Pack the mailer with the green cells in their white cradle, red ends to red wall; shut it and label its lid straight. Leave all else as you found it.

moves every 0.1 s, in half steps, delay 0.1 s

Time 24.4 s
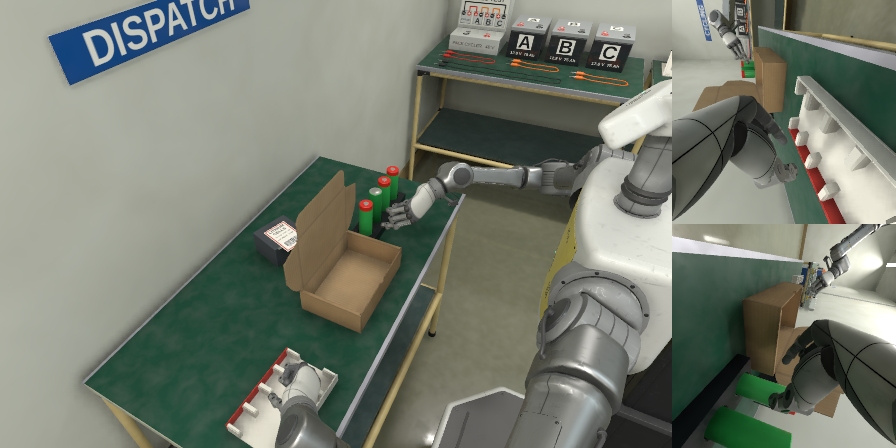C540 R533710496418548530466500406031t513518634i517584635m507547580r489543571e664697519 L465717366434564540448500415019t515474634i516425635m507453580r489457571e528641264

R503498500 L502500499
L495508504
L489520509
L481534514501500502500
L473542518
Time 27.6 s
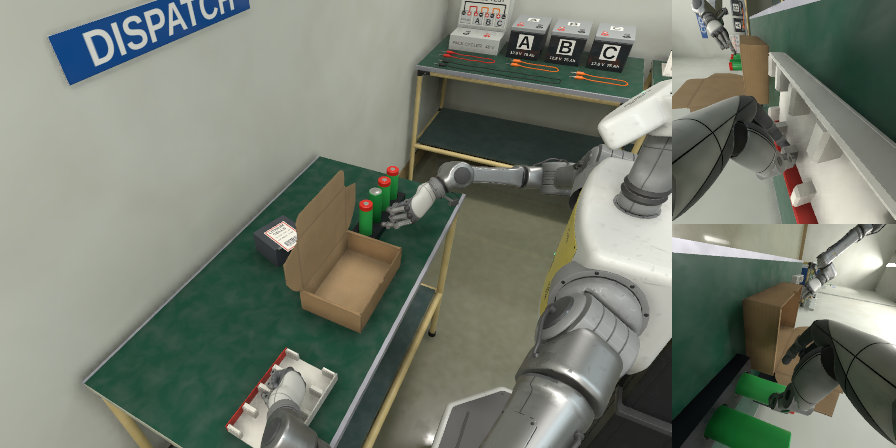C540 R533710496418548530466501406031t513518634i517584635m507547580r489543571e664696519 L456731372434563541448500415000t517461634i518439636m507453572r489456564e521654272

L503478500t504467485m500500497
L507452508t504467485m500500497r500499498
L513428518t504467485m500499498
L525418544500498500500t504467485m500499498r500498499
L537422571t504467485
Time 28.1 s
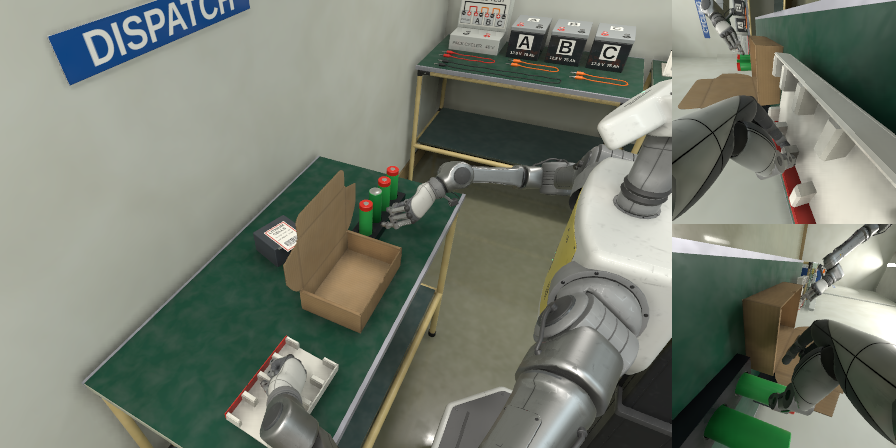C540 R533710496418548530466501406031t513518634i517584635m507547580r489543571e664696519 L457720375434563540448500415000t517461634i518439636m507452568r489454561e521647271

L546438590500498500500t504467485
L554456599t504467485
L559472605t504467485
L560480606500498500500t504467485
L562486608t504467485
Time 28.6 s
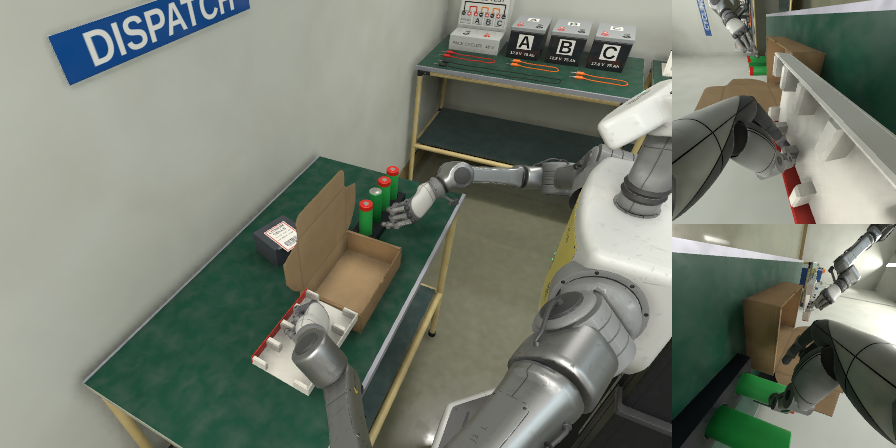C540 R533710496418548530466501406031t513518634i517584635m507547580r489543571e664696519 L471707401433563539449500414000t517461634i518439636m507451567r489453560e513646278

L562492608t504467485
L562496608t504467485
L563496607500498500500t504467485
L560496606t504467485
L556498608t504467485
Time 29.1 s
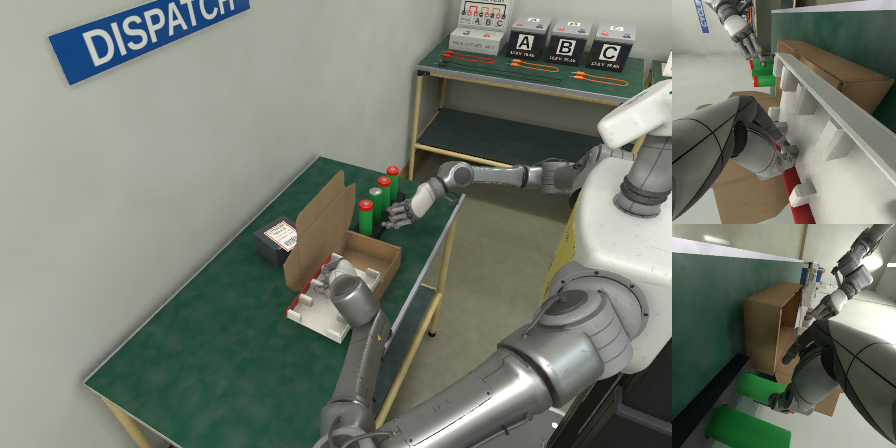C540 R533710496418548530466501406031t513518634i517584635m507547580r489543571e664696519 L487706430432563538451500413000t517461634i518439636m507451567r489453560e501661301

L551500604t504467485e479540616
L544498597502498499500t504467485e485530608
L530496572t504467485
L516494547t504467485
L507494520t504467485
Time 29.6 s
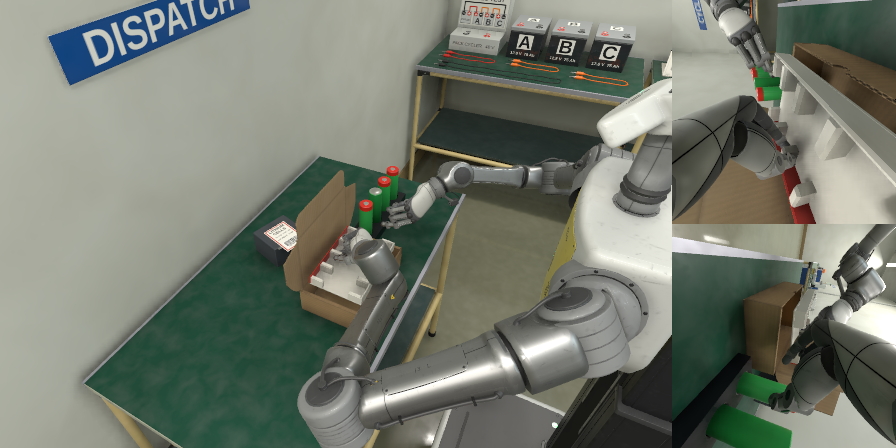C540 R533710497418548530466500406031t513518634i517584635m507547580r489543571e664696519 L498706455432563537452500412000t517461634i518439636m507451567r489453560e496671330

L503498503t504467485
Lt504467485
Lt504467485
Lt504467485
Lt504467485
L499498496t504467485
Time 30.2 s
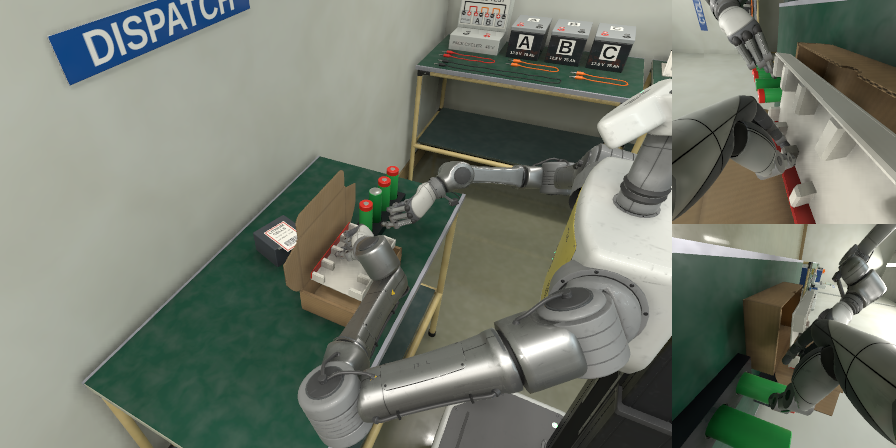C540 R533710497418548530466500406031t513518634i517584635m507547580r489543571e664696519 L498706457432563537452500412000t517461634i518439636m507451567r489453560e496672333

L499498493t504467485
L500498494t504467485
Lt504467485
Lt504467485
Lt504467485
L502502499t504467485
L499508498497500497500t504467485
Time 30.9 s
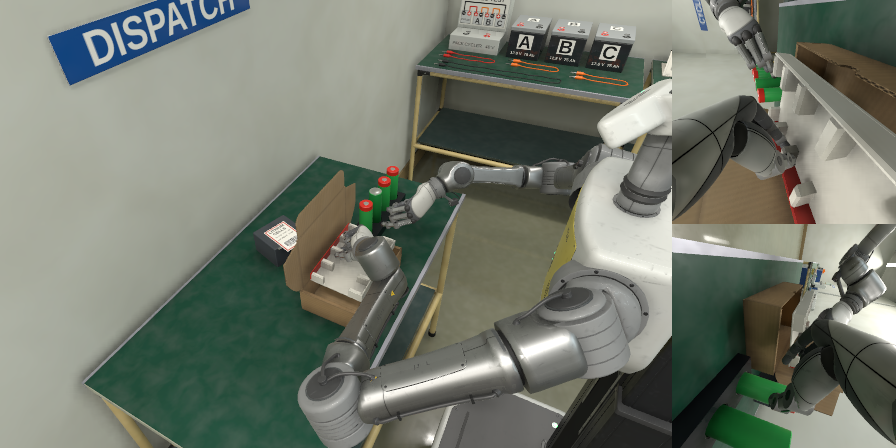C540 R533710497418548530466500406031t513518634i517584635m507547580r489543571e664696519 L498706457432563537452500412000t517461634i518439636m507451567r489453560e496672333

L496518501496502493500t504467485
L493528504494502490500t504467485
L493542504494502490500t504467485
L497554500t504467485
L500560497t504467485
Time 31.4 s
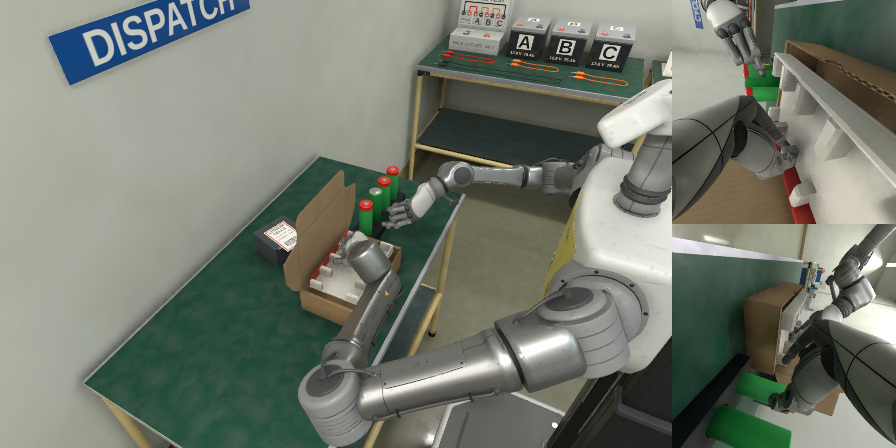C540 R533710497418548530466500406031t513518634i517584635m507547580r489543571e664696519 L496715458437569535451500413000t517461634i518439636m507451567r489453560e496672334

L502560496t504467485
L502550499t504467485
L502538499t504467485
L502524499t504467485
L502514496t504467485
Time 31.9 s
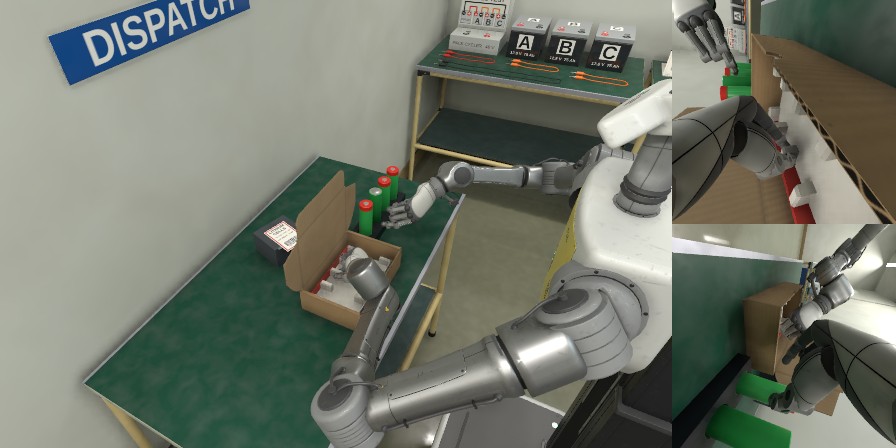C540 R533710497418548530466500406031t513518634i517584635m507547580r489543571e664696519 L496729458437569535451500413000t517461634i518439636m507451567r489453560e501682334

Lt504467485
Lt504467485
Lt504467485
Lt504467485
Lt504467485
Lt502483494i503518493
Lt500500501i500501500
L502496499t500501500i500499500
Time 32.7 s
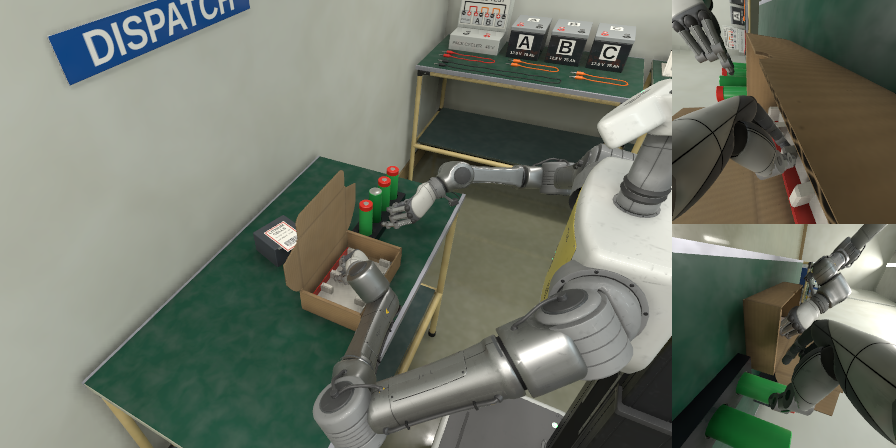C540 R533710497418548530466500406031t513518634i517584635m507547580r489543571e664696519 L496730458437569535451500413000t517461634i518438636m507451567r489453560e502684333

hold
L503496497t500500499i500500499
L502496496t500500499i500500499
L502490496t499504499i499495499m500500501
L505482496t499508500i499491500m500500502r500502505
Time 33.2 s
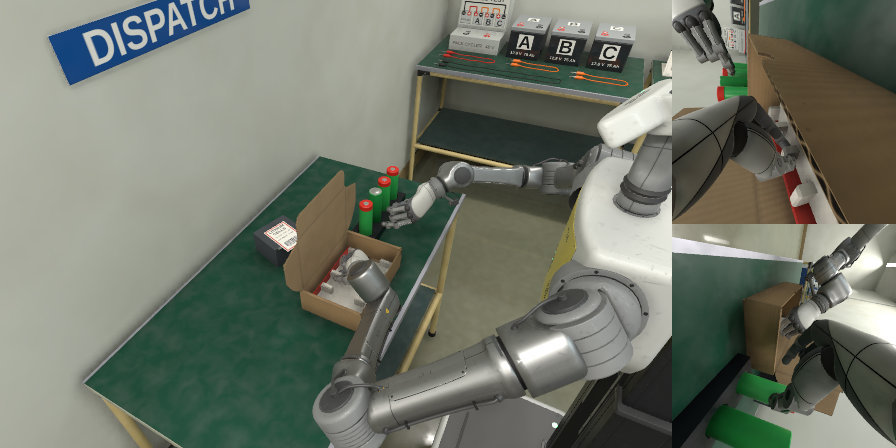C540 R533710497418548530466500406031t513518634i517584635m507547580r489543571e664696519 L497730458437570535451500413004t516464634i518436635m507451567r489453560e502683333

L508462491506502498500t499509500i499489500m500501508
L508434485515504495500t499505500i499494500m500501505r500501506
L501426470528508492500m500501508r500501506
L485438449539516490500m500500506r500501505
L471454433544522493500
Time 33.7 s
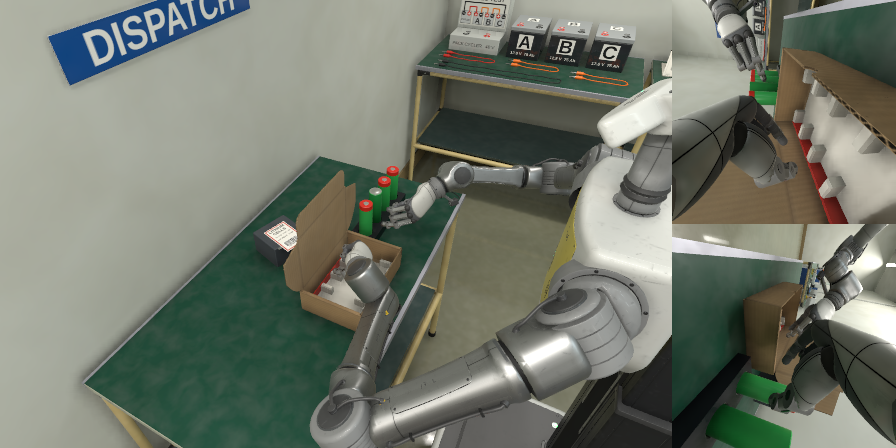C540 R533710497418548530466500406031t513518634i517584635m507547580r489543571e664696519 L498716454442566548447515416017t515472634i516426635m507453576r489456569e501680326

L464466425543526497500r500501502
L462474422535528504500m500500501
L458478420529532509500
L453478421522536513500
L449474420514538517500
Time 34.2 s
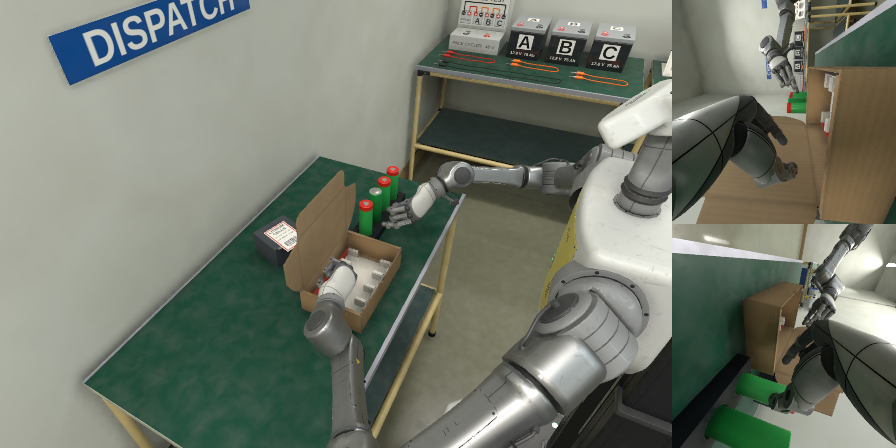C540 R533710496418548530466500406031t513518634i517584635m507547580r489543571e664696519 L488706435459545580427537442017t515472634i516426635m507453580r489457571e509679299

L445470421507542520500
L439464420498544523500
L433454426490548525500
L427444431480550525500
L426438445471548525500
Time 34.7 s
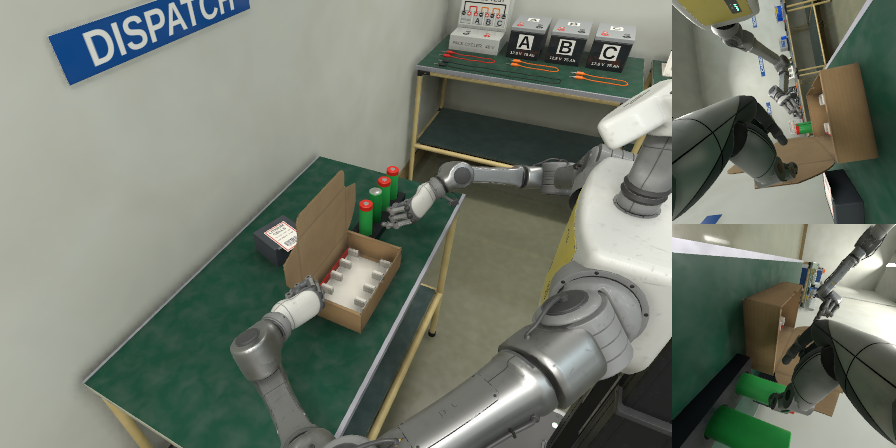C540 R533710496418548530466501406031t513518634i517584635m507547580r489543571e664696519 L473696415487539591405520477017t515472634i516426635m507453580r489457571e503656297

L430436465464542523500
L444446490466532519500
L463462509473522515500
L482480513482512510500
L494492508
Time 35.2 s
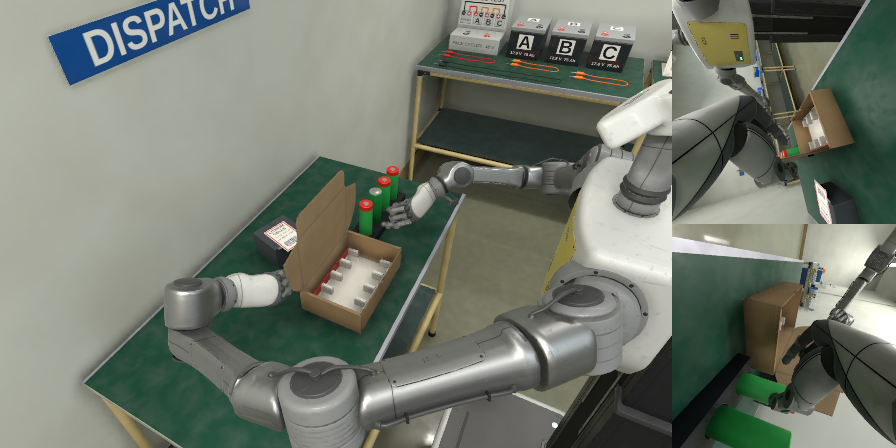C540 R533710497418548530466500406031t513518634i517584635m507547580r489543571e664696519 L459684409505560580400501505017t515472634i516426635m507453580r489457571e493639315

hold
hold
hold
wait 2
L504498502
hold
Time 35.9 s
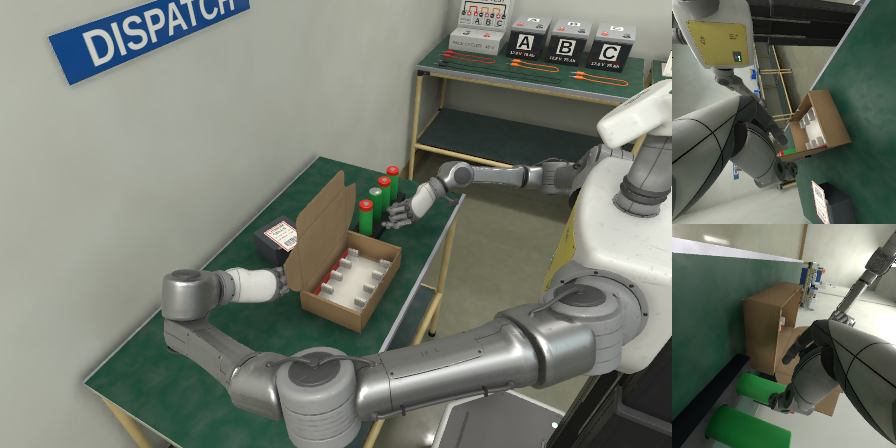C540 R533710496418548530466500406031t513518634i517584635m507547580r489543571e664696519 L458684410505562578400500506017t515472634i516426635m507453580r489457571e492638318

hold
hold
R491504502t500499500
R478510508
R462516514498500501500 L502500499
